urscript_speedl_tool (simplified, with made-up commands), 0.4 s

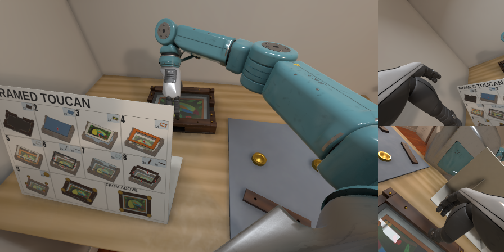R -44 360 382, 1 100 -1, -7 -1 -100, 42, tips 15 18 124, 24 75 125, 7 75 125. L -297 -25 77, -15 95 27, 44 31 -84, 96, tips 15 12 123, 21 -106 124, 4 -106 125. Base. Head -28 49. Camera 458, 0 75 66, 100 0 0

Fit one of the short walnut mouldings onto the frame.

right: speedl(in_tool([0.000, 0.000, 0.000, 0.00, 0.00, 0.00]), a=5)
right: rq_move(144)
right: set_thumb([0.000, 0.000, 0.000])
right: set_index([0.000, 0.000, 0.000])
right: set_middle([0.000, 0.000, 0.000])
left: speedl(in_tool([0.000, 0.000, 0.000, 0.00, 0.00, 0.00]), a=5)
left: rq_move(0)
left: set_thumb([0.000, 0.000, 0.000])
left: set_index([0.000, 0.000, 0.000])
left: set_middle([0.000, 0.000, 0.000])
set_base([0.031, 0.163, -0.346])
set_head([0.00, 0.00])
